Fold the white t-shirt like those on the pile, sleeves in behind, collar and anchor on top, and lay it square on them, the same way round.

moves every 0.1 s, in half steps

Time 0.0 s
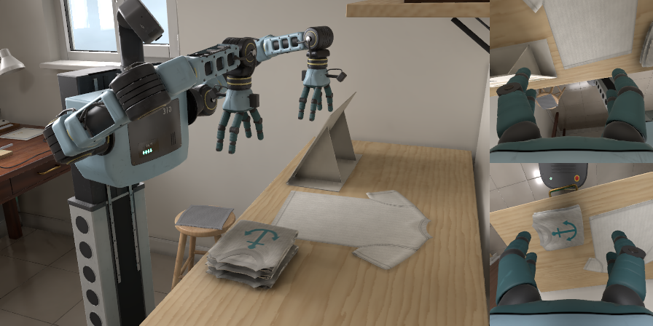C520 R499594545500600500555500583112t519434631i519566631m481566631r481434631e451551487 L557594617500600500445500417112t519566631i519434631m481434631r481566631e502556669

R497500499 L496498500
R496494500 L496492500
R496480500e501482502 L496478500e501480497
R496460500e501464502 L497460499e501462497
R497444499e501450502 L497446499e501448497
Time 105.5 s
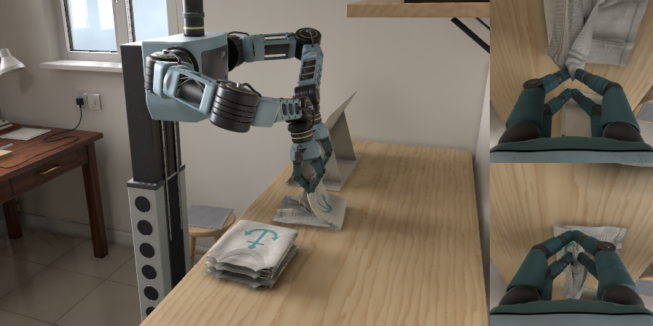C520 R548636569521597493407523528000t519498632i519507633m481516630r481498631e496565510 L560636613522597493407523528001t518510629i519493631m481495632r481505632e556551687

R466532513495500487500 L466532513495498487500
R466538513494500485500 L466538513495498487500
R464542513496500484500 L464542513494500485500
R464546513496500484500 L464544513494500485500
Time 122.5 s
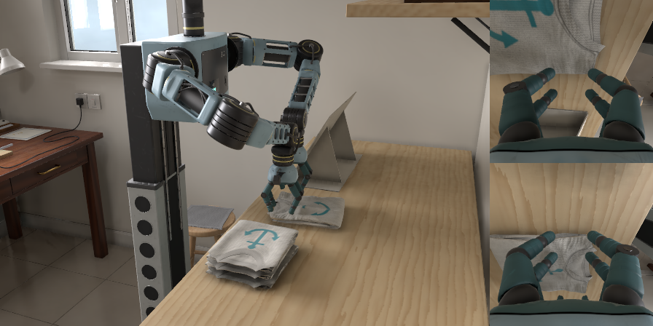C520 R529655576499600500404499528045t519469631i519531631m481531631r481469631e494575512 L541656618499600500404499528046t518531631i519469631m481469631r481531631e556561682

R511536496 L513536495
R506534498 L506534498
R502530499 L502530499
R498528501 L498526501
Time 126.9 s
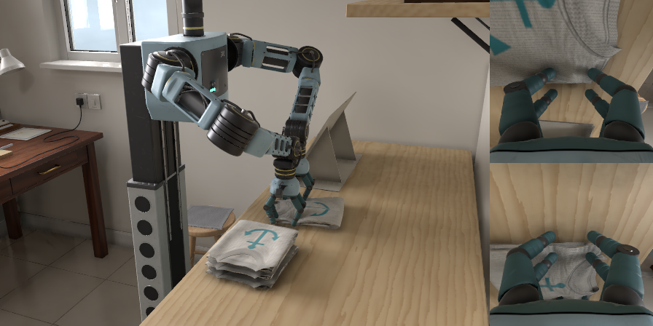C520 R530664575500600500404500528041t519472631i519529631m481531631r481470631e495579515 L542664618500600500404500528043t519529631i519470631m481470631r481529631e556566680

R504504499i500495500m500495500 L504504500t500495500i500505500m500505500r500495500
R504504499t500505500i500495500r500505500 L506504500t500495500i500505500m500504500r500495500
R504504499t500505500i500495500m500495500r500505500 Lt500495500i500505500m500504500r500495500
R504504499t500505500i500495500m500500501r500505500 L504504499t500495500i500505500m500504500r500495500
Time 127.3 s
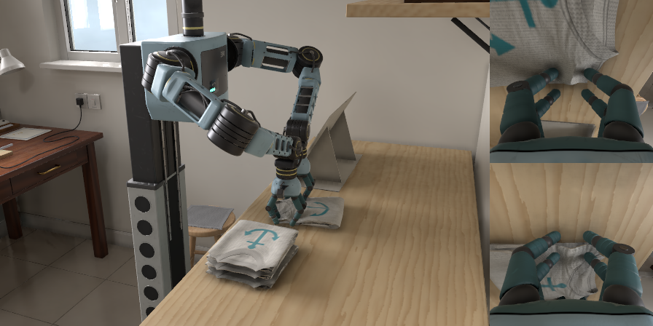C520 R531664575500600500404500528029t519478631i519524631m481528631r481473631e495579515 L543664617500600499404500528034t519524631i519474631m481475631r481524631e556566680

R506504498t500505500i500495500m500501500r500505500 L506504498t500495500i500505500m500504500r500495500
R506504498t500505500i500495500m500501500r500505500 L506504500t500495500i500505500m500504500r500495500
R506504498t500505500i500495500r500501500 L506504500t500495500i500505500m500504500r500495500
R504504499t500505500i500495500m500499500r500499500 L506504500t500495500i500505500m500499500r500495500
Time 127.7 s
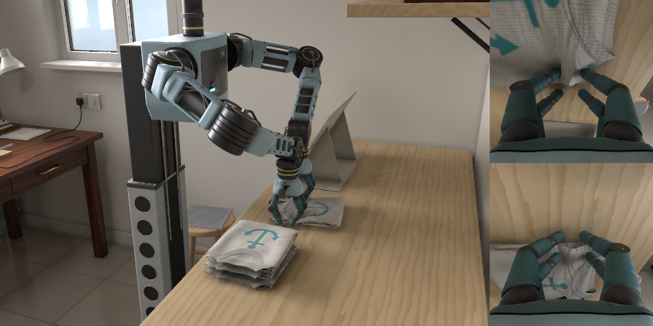C520 R532664575500600500404500528018t519484631i519518631m481531631r481477631e495579515 L544664617500600499404500528026t519520631i519478631m481480631r481518631e556566679

R504504499t500505500i500495500m500499500 Lt500495500i500505500r500495500
R506504498t500505500i500495500m500499500 L506506498t500495500i500505500r500495500
R506504498t500505500i500495500m500499500 L506504498t500495500i500505500r500495500
R507504497t500505500i500495500m500499500 L506504500t500494500i500506500r500495500
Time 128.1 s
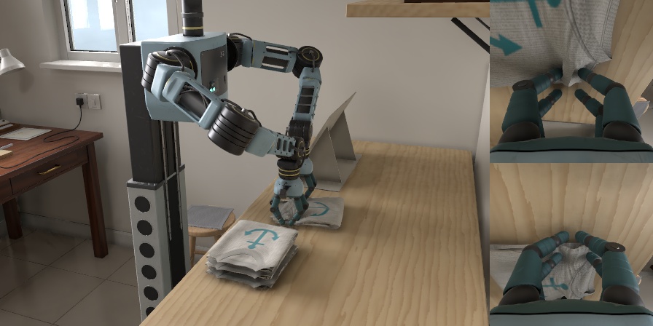C520 R532664575500600500404499528006t519490631i519513631m481532631r481477630e495579515 L545664617500600499404500528019t519516632i519481631m481477631r481513631e556566679

R507504497t500505500i500495500m500499500 L506506500t500500499i500501500r500495500
R507504497t500505500i500495500m500499500 L506506500r500495500
R506504498t500505500i500495500m500499500 L506506500r500495500
Rt500506500i500495500m500499500 L504504499r500495500
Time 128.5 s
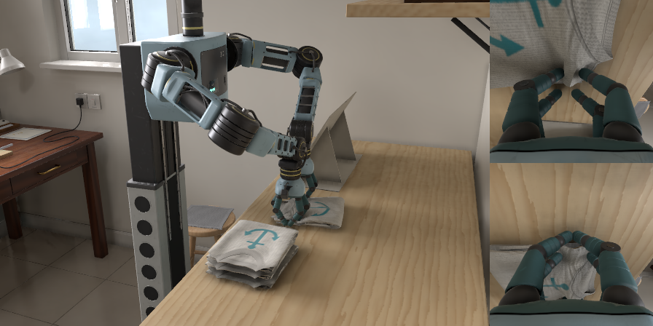C520 R533664574499600500404499527000t519495632i519509632m481533631r481477630e496579515 L546664617500600499404500528019t519518631i519483631m481477631r481507631e556566679

Ri500494500m500499500 Lt500501500r500495500
Ri500493499m500499500 Lr500495500
Ri500492499m500499500 Li500501500m500501500r500498499
Rt500507497i500491496m500494500r500504500 Lt500490497i500515495m500516496r500486492
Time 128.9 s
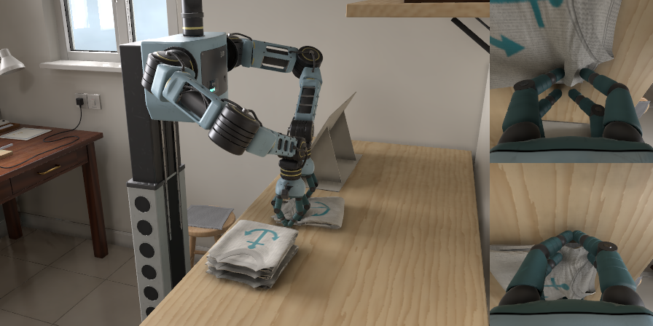C520 R534664574500600500404499527000t519496633i519508633m481534631r481478630e496579515 L546664616500600499404500528019t519519631i519483631m481477631r481502631e556566679

Rt500515492i500479488m500480496r500516495 Lt500480492i500528486m500529487r500475482
Rt500504498i500492498m500495500r500503501 Lt500474487i500535478m500536480r500469474
R500504500m500495500r500502501 L499504503i500532480r500473478
Rm500497501r500500502 Lt500478489
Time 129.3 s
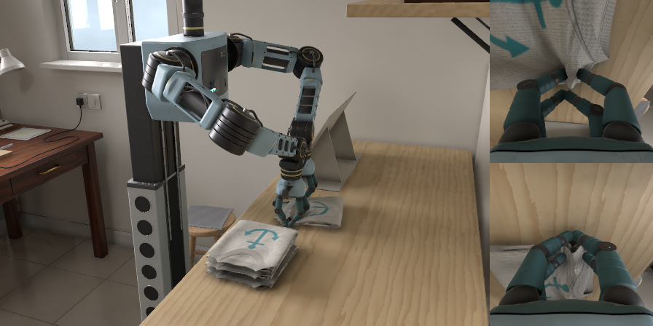C520 R534664574500600500404499528000t519496633i519508634m481526630r481484630e496579515 L546664616500600500404500528007t519513629i519490629m481486629r481495626e556566679

Rm500497501r500501502 Lm500530482
Rm500496500r500502501
Rm500496500r500503501
Rm500495500r500504500
hold
Rr500504500
Rm500495500r500499500
Rm500497500r500499500
R498506501t500514493i500478489m500484495r500515494
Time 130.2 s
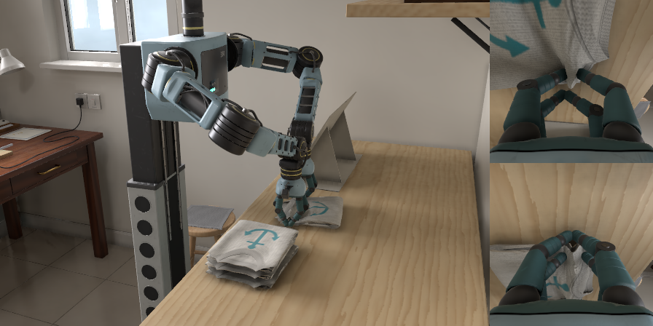C520 R534664574500600500404500528000t519495633i519507634m481524632r481485631e496579515 L546664617500600500404500528007t519513629i519490629m481486629r481495627e556566679

Rt500523486i500465477m500470487r500529485
Rt500529480i500458466m500461478r500537476
Ri500458466m500468481r500530479
Rm500469482r500529480
Rr500529480
hold
Rt500527482
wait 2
R498502501 L500502500
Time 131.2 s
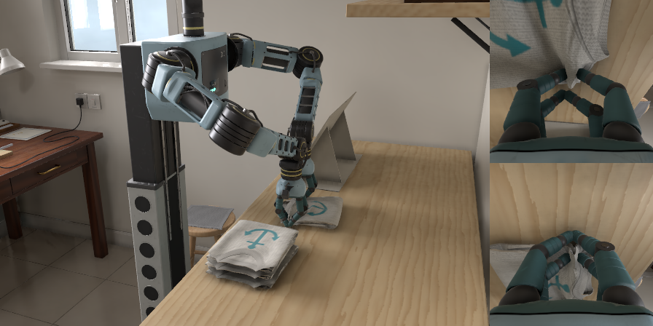C520 R534665574500600500404500528000t519497632i519506634m481515629r481493628e496579516 L546664617500600500404500528007t519513629i519490629m481486629r481495627e556566679

R500494500 L500494500
R500486500 L502486499
R502478499 L502478499
R502474499 L502472499
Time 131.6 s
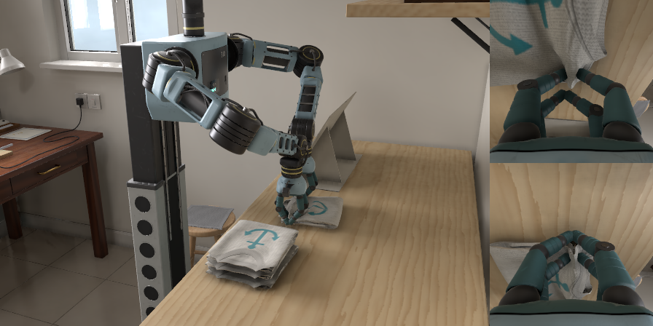C520 R534662574500600500404500528000t519497632i519506634m481515629r481493628e496578515 L546662616500600500404500528007t519513629i519490629m481486629r481495627e556565679

R502472499 L502470499
R502472499 L504470499502498499500i500531480
R503472501499500498500 L504472499
R502474499 L502474499
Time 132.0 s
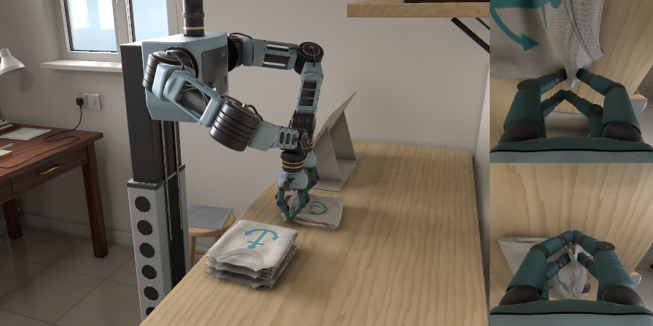C520 R535658574500600500404500528000t519497632i519506634m481515629r481493628e496576514 L547658616500600501404500527007t519513629i519490629m481486629r481495627e556563680

R502480499
L500490500
R498496501
L498498501
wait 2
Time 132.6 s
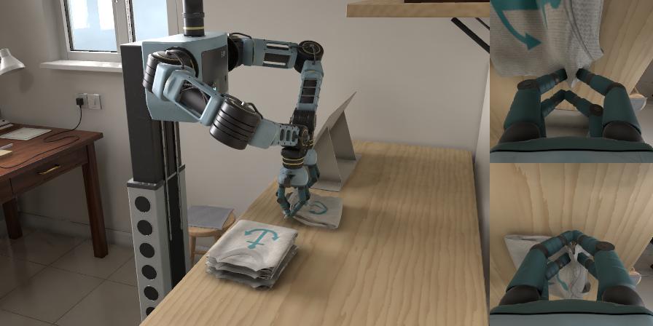C520 R535656574500600500404500528000t519497632i519506634m481515629r481493628e496575514 L548656616500600501404500527007t519513629i519490629m481486629r481495627e557562681

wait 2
R504484499 L504484499
R509470496 L508470499
R514456497 L512458498
R514454497 L514454497
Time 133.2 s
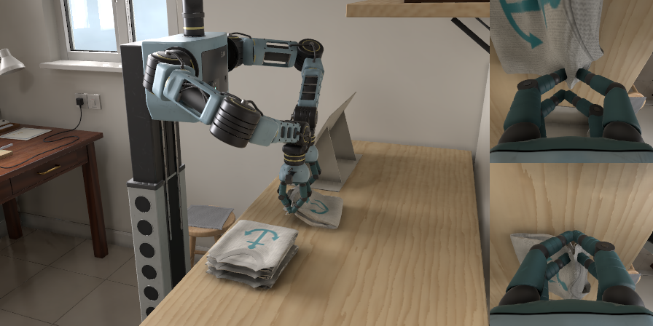C520 R537652573500600500404500528000t519497632i519506634m481515629r481493628e496573513 L549652616500600501404500527007t519513629i519490629m481486629r481495627e557560682

R514452497 L513452495498500501500
R513454495 L516452496
R513452495501500502500 L514454497
R514454497 L514456497
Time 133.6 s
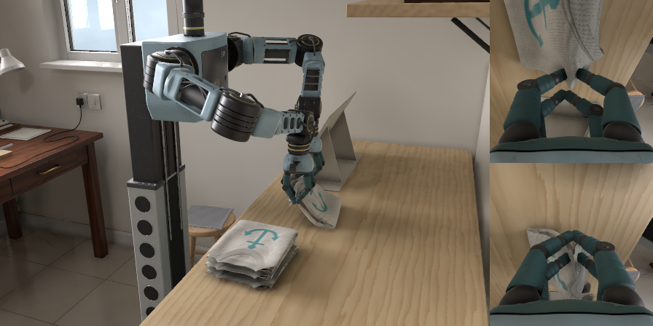C520 R539645573500600500404500527000t519497632i519506634m481515629r481493628e496570512 L551644615500600500404500527007t519513629i519490629m481486629r481495627e556556684

R507468497 L507468497
R504482499
R500494500
hold
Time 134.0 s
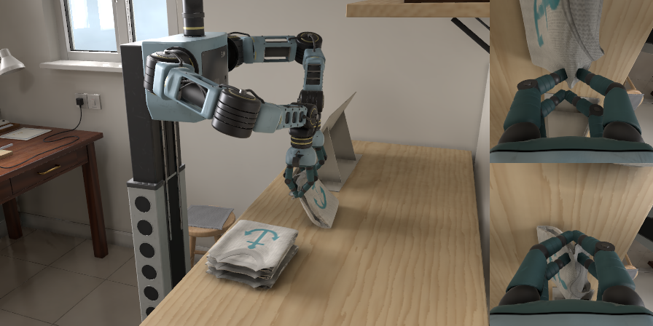C520 R541641572500600500404500528000t519497632i519506634m481515629r481493628e497568512 L553641615500600500404500527007t519513629i519490629m481486629r481495627e556554684

hold
hold
hold
hold
L498498501
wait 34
R505480496500498500500 L503480497500498500500
R512462493500494500500 L508462493500496500500
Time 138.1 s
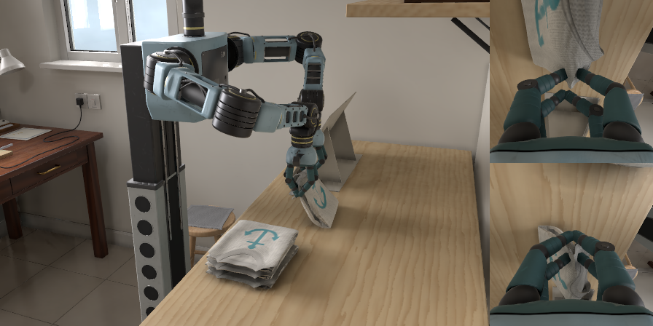C520 R541639572499600500404500527000t519497632i519506634m481515629r481493628e497568512 L553639614500600500404500527007t519513629i519490629m481486629r481495627e556554684

R518446491499492498500 L511446489500494500500
R520442490499492498500 L509444490500492500500
R517446489500492500500e506468500 L509446490500492500500
R519448488500492500500e507470502 L507450491500492500500
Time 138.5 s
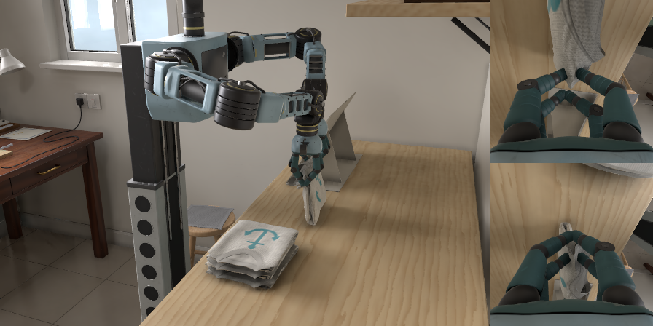C520 R544630570500600500403500522000t519497632i519506634m481515629r481493628e497564512 L555630613500600500403500523007t519513629i519490629m481486629r481495627e556550685

R517454487500492500500 L505454492502492499500
R517460487500492500500 L502460493502490499500
R517466487499486498500 L498466494502486499500
R517470487500482500500 L495470493500480500500
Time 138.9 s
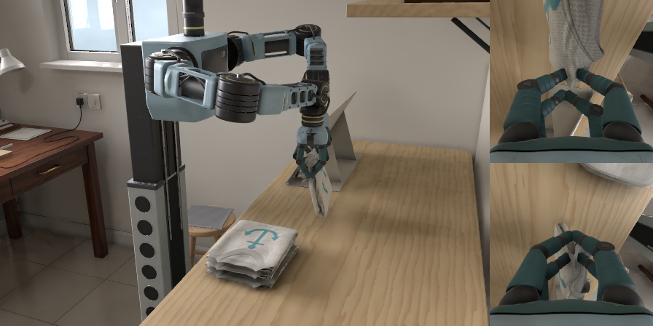C520 R548624568500600500401500516000t519497632i519506634m481515629r481493628e497560511 L556624611500600500401500517007t519513629i519490629m481486629r481495627e556547685

R517472487500476500500 L493474492499476498500e499482492
R517474487498474501500 L490476491500474500500
R516476485500474500500 L487476488500474500500
R514476486499474498500 L484476487500474500500
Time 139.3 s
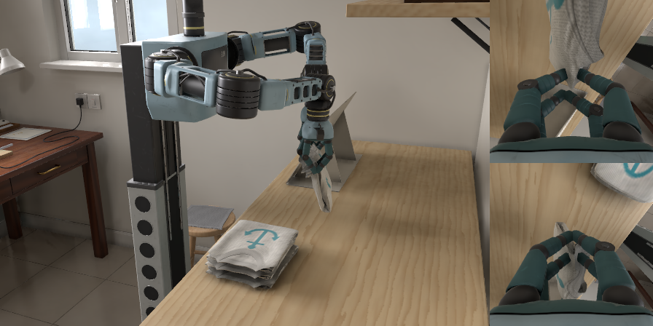C520 R551620566500600500400500502000t519497632i519506634m481515629r481493628e498558511 L554620610500600500400500502006t519512629i519490629m481486629r481495627e556544683

R513478484500474500500 L483476483500474500500
R513478484500474500500 L480478480500474500500
R513478482500474500500 L478478476500474500500
R513480482499474498500 L476480475500474500500
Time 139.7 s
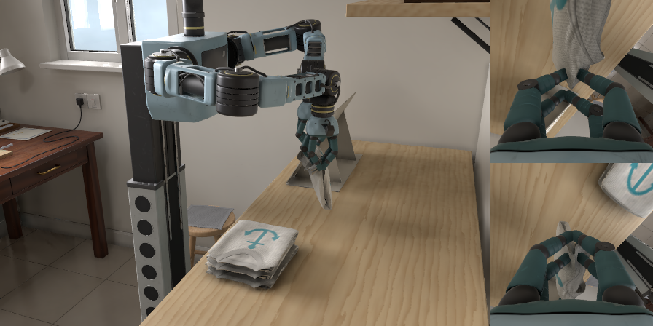C520 R553616563500600500401500487000t519497632i519506634m481515629r481493628e498557511 L551616606500600500401500487006t519512629i519490629m481486629r481495627e556543680

R513482482499474498500 L473482474500474500500
R511484483500474500500 L470484473500474500500
R511484483500474500500 L468486472500474500500
R510486481500474500500 L466488472500474500500
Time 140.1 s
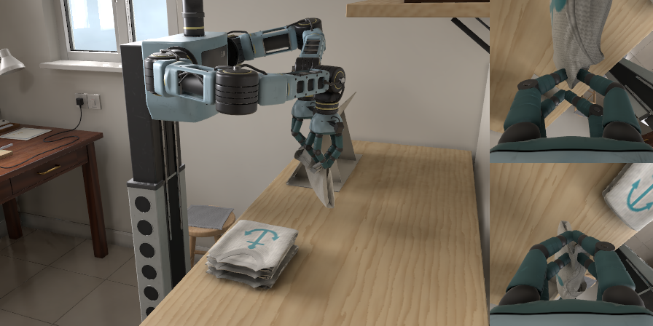C520 R556614560500600500404500473000t519497632i519506634m481515629r481493628e497556511 L547614601500600501404500473006t519512629i519490629m481486629r481495627e556541676

R510488481500474500500 L462490472498474501500
R508490482500474500500 L459490471498474501500
R507492480500474500500 L456492468498474501500
R508494482499474498500 L458494469500474500500
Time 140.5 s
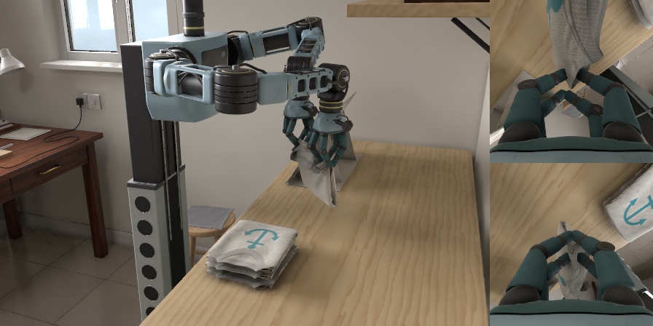C520 R557612557500600500409500459000t519497632i519506634m481515629r481493628e497555510 L540612596500600500409500459006t518512628i519490629m481486629r481495627e556540670

R505498485499482498500 L468498478
hold
hold
R499498503
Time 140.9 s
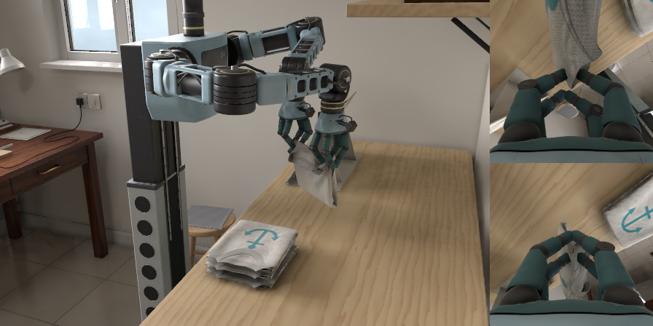C520 R558612555500600500411500454000t519497632i519506634m481515629r481493628e496555510 L537612594500600500411500454006t518512628i519490629m481486629r481495627e556540666

hold
L499498503
hold
L498498501499498498500
hold
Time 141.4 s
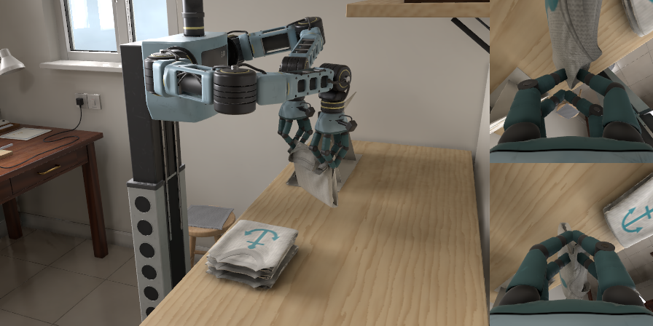C520 R558612555501600500411500454000t519497632i519506634m481515629r481493628e496555510 L537612594500600500411500454006t518512628i519490629m481486629r481495627e556540666

Lm500531482
L499500503500500500500
hold
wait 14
B499496504
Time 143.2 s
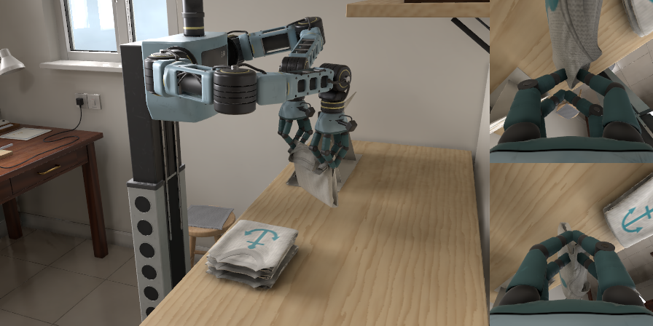C520 R558612555500600500411500454000t519497632i519506634m481515629r481493628e496555510 L538612594500600500411500454006t518512628i519490629m481486629r481495627e556540666

B496489512
B492479521
R494498496500498500500 B488470530
B485461538
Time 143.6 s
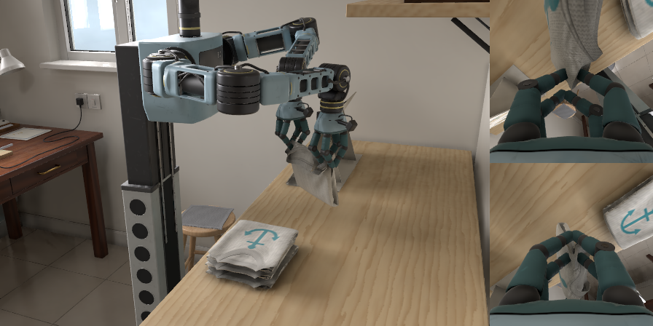C520 R557612556500600499414500449000t519497632i519506634m481515629r481493628e497555506 L534613593500600500414500449006t518512628i519490629m481486629r481495627e548540665

B483453546
L497498497 B481447553
B480442558
B479438562
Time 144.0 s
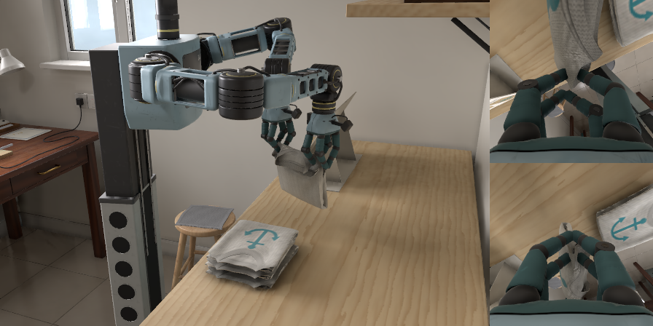C520 R552612553500600500423500436000t519497632i519506634m481514629r481493628e500555496 L524612587500600500423500437005t518512628i519490629m481486629r481495627e527540661

B478435565
B477433567
B477433566
B478434565
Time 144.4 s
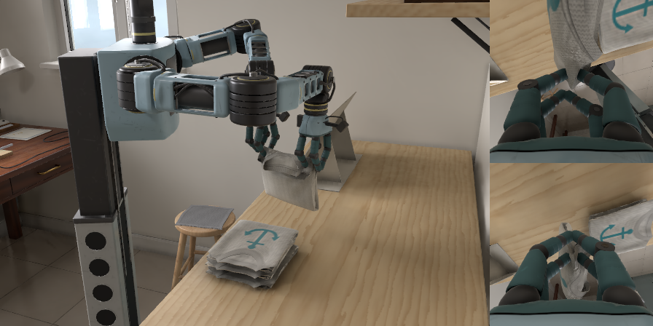C520 R546612549500600500437500423000t519497632i519506634m481514629r481493628e507555484 L512612577500600500436500423005t518511628i519490629m481486629r481495627e501540650

B479437563
B480441559
R499500503 B481446553
B483453547
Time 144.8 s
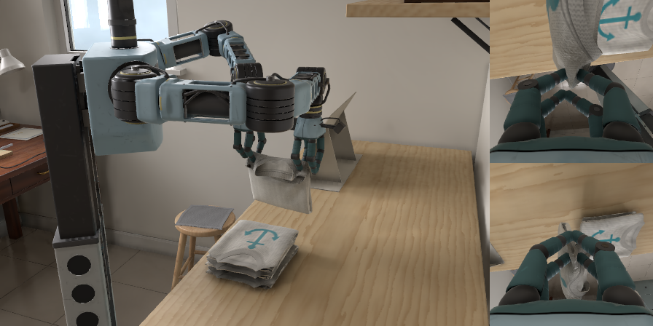C520 R542612544500600500451500413000t519497632i519506634m481514629r481493628e514555474 L504612566500600500450500413005t518511628i519490629m481486629r481495627e480540637

B485460540
B488468532
B491477523
B495487514
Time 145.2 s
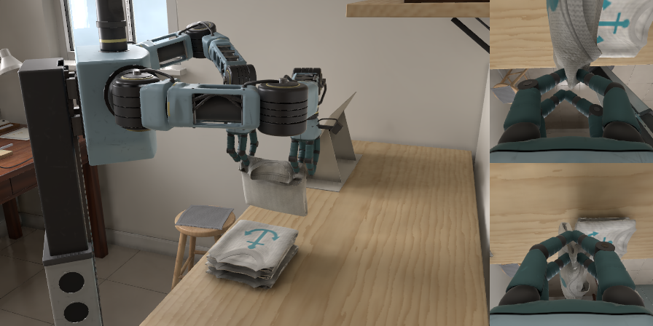C520 R540612542500600500460500409000t519497632i519506634m481514629r481493628e519555469 L500612559500600500459500409005t518511628i519490629m481486629r481495627e469540628

hold
Rm500471483
hold
hold
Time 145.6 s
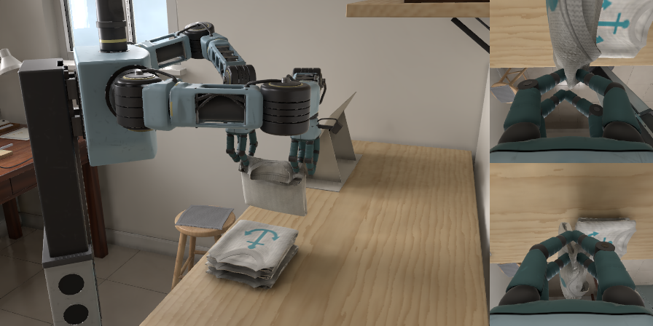C520 R540612543500600500461500408000t519497632i519506634m481514629r481493628e520555468 L499612560500600500460500408005t518511628i519490629m481486629r481495627e468540627

hold
hold
hold
hold
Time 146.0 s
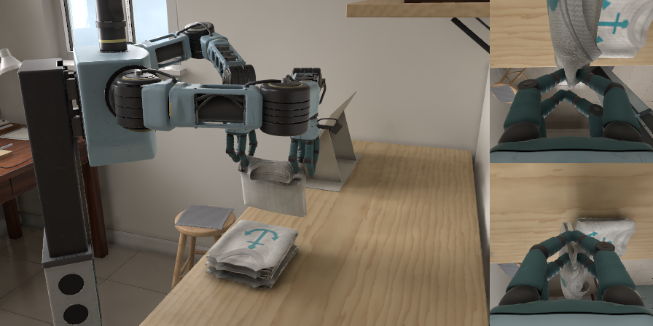C520 R540612542500600500460500408000t519497632i519506634m481514629r481493628e520555468 L499612559500600500460500408005t518511628i519490629m481486629r481495627e468540627

hold
hold
hold
hold
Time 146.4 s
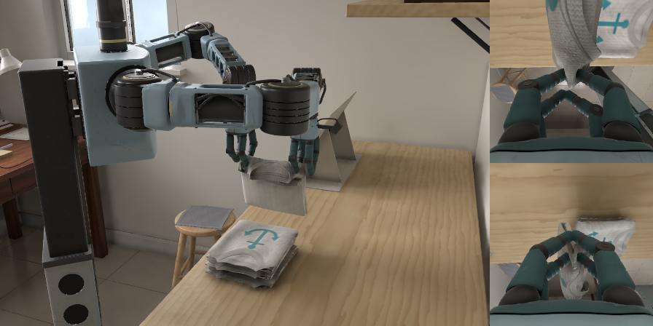C520 R540612542500600500460500408000t519497632i519506634m481514629r481493628e520555468 L499612559500600500460500408005t518511628i519490629m481486629r481495627e468540627

hold
hold
hold
hold
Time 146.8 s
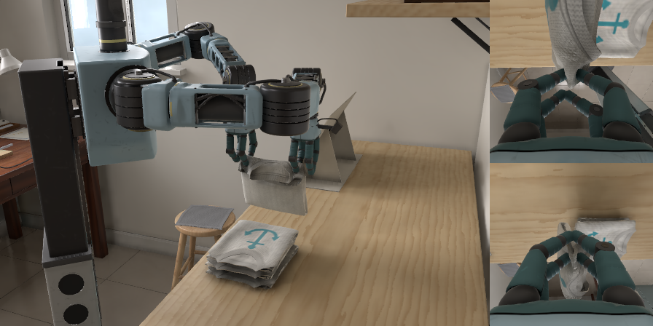C520 R540612542500600500460500408000t519497632i519506634m481514629r481493628e520555468 L499612559500600500460500408005t518511628i519490629m481486629r481495627e468540627

hold
hold
hold
hold
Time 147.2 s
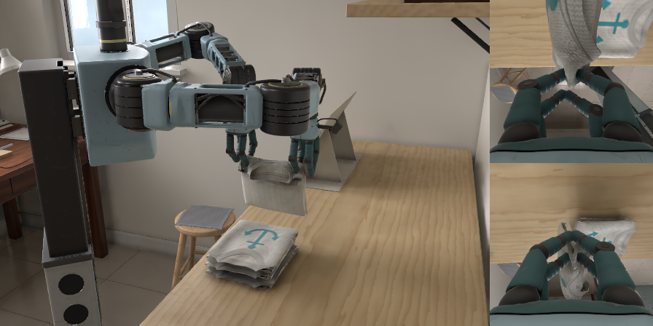C520 R540612542500600500460500408000t519497632i519506634m481514629r481493628e520555468 L499612559500600500460500408005t518511628i519490629m481486629r481495627e468540627

hold
hold
hold
hold
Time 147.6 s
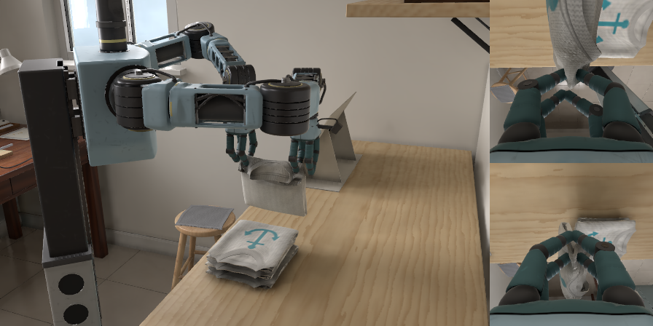C520 R540612542500600500460500408000t519497632i519506634m481514629r481493628e520555468 L499612559500600500460500408005t518511628i519490629m481486629r481495627e468540627

hold
hold
hold
hold
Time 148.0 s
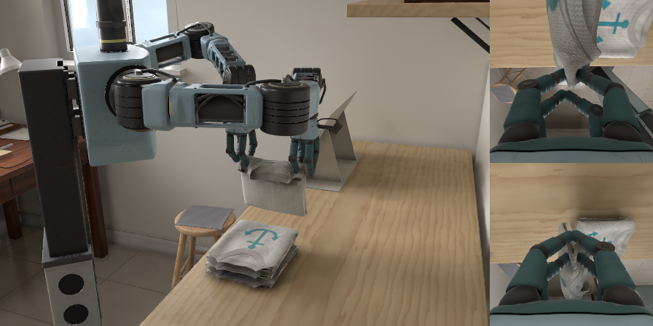C520 R540612542500600500460500408000t519497632i519506634m481514629r481493628e520555468 L499612559500600500460500408005t518511628i519490629m481486629r481495627e468540627

hold
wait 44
R493506498 L493506498
R488512496 L488512496500498500500
R485518493500498500500 L485518493
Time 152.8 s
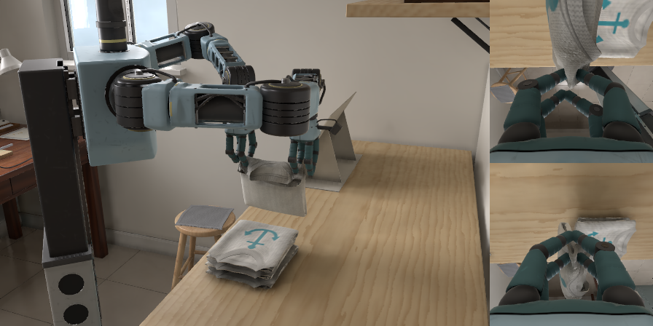C520 R539613542500600500460500408000t519497632i519506634m481514629r481493628e520556468 L499613559500600500460500408005t518511628i519490629m481486629r481495627e468540627

R485520489 L483518489500498500500
R485520482501498502500 L482520481500498500500
R484520476 L482520475
R484518470 L484520468
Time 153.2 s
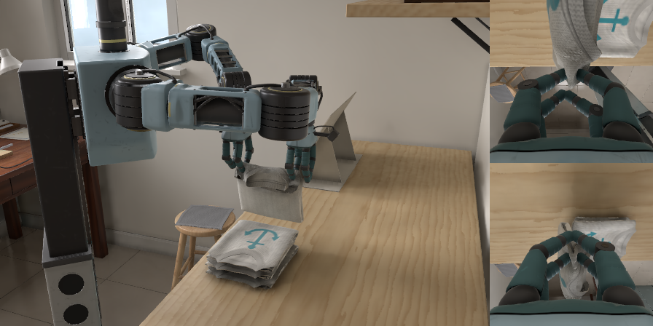C520 R537617539500600500461500408000t519497632i519506634m481514629r481493628e519557465 L496617557500600500461500408005t518511628i519490629m481486629r481495627e470541625

R483518466 L483518466
R481520462 L481518462
R481520460 L481520460
R480522458 L481522460
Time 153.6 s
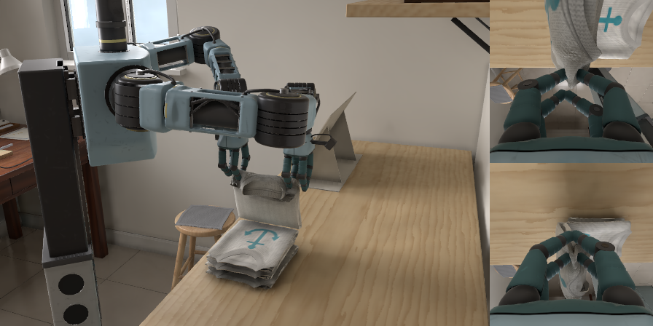C520 R534620533500600500461500408000t519497632i519506634m481514629r481493628e517559459 L494620551500600500461500408005t518511628i519490629m481486629r481495627e473543620

R480522458 L480524458
R480526458 L480526458
R481526460 L480526458
R481530462 L481530460
